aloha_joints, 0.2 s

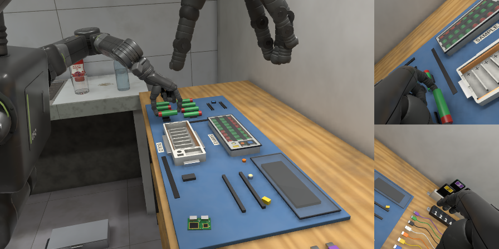R joints 150 66 -92 102 -83 97 -144, 444 -338 339, 0 0 -100, 100 0 0, 96, tips 15 -12 123, 21 106 124, 4 106 125, -13 107 122, -28 104 102. L joints 115 69 -102 136 59 -74 73, 438 237 57, 0 0 -100, -100 0 0, 39, tips 15 -10 124, 15 -85 125, 6 -44 64, -10 -41 58, -21 -41 52. Torso joints 168. Base. Camera 330 -665 407, 17 90 -41, 98 -21 -5
[2.003, 1.202, -1.782, 2.379, 1.036, -1.290, 1.271, 0.41, 0.015, -0.010, 0.124, 0.015, -0.085, 0.125, 0.006, -0.044, 0.064, -0.010, -0.041, 0.058, -0.021, -0.041, 0.052, 2.611, 1.158, -1.612, 1.786, -1.456, 1.700, -2.506, 1.00, 0.015, -0.012, 0.123, 0.021, 0.106, 0.124, 0.004, 0.106, 0.125, -0.013, 0.107, 0.122, -0.028, 0.104, 0.102, 0.168, 0.000, 0.000, 0.000]

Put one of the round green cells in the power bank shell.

[2.034, 0.986, -1.782, 2.363, 1.054, -1.367, 1.453, 0.26, 0.015, -0.022, 0.123, 0.016, -0.073, 0.124, 0.006, -0.045, 0.062, -0.011, -0.042, 0.057, -0.021, -0.041, 0.052, 2.611, 1.158, -1.612, 1.787, -1.456, 1.699, -2.507, 1.00, 0.015, -0.012, 0.123, 0.021, 0.106, 0.124, 0.004, 0.106, 0.125, -0.013, 0.107, 0.122, -0.028, 0.104, 0.102, 0.168, 0.000, 0.000, 0.000]
